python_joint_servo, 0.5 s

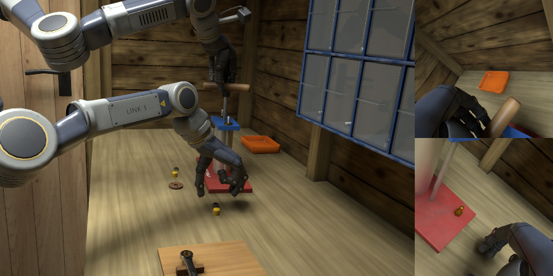R joints 20 41 -61 72 20 -62 30, 593 -67 39, -3 3 -100, 98 18 -2, 61, tips 15 9 124, 24 85 126, 6 84 126, -10 40 66, -22 39 59. L joints -47 73 58 64 -85 -79 46, 634 120 247, 6 0 -100, -60 -80 -4, 18, tips 15 -26 125, 21 -64 124, 3 -54 127, -13 -54 122, -28 -57 109. Torso joints 620. Base. Camera 429 -817 377, 17 95 -27, 99 -16 5
right.servo_j([0.355, 0.720, -1.057, 1.265, 0.349, -1.081, 0.518])
right.gripper.move(0.061)
right.move_thumb(0.015, 0.009, 0.124)
right.move_index(0.024, 0.085, 0.126)
right.move_middle(0.006, 0.084, 0.126)
right.move_ring(-0.010, 0.040, 0.066)
right.move_little(-0.022, 0.039, 0.059)
left.servo_j([-0.821, 1.277, 1.014, 1.111, -1.488, -1.384, 0.796])
left.gripper.move(0.018)
left.move_thumb(0.015, -0.026, 0.125)
left.move_index(0.021, -0.064, 0.124)
left.move_middle(0.003, -0.054, 0.127)
left.move_ring(-0.013, -0.054, 0.122)
left.move_little(-0.028, -0.057, 0.109)
torso.move(0.620)
base.move(0.000, 0.000, 0.000)

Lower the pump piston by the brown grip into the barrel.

right.gripper.move(0.071)
right.move_thumb(0.015, -0.012, 0.124)
right.move_index(0.017, 0.106, 0.124)
right.move_middle(0.007, 0.043, 0.075)
right.move_little(-0.021, 0.039, 0.059)
left.servo_j([-0.821, 1.279, 1.013, 1.112, -1.490, -1.385, 0.794])
left.gripper.move(0.004)
left.move_thumb(0.013, -0.037, 0.122)
left.move_index(0.021, -0.062, 0.124)
left.move_middle(0.004, -0.043, 0.121)
